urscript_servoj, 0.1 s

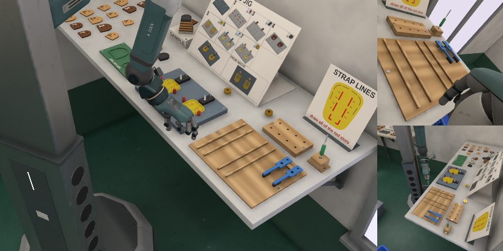R joints 85 81 118 -56 9, 113 -376 898, 10 0 -100, -4 -100 0, 47, tips 15 4 125, 15 88 125, 6 43 74. Torso joints 954. Base. Camera -783 -786 1823, 68 29 -67, 41 -91 2
servoj([1.4845, 1.4188, 2.0519, -0.9807, 0.1616])
rq_move(131)
set_thumb([0.015, 0.004, 0.125])
set_index([0.015, 0.088, 0.125])
set_middle([0.006, 0.043, 0.074])
set_torso([0.954])
set_base([0.000, 0.000, 0.0000])

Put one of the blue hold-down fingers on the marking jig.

servoj([1.4848, 1.4160, 1.9532, -0.9051, 0.2577])
rq_move(169)
set_thumb([0.015, 0.014, 0.125])
set_index([0.015, 0.076, 0.125])
set_base([0.000, 0.000, 0.0003])
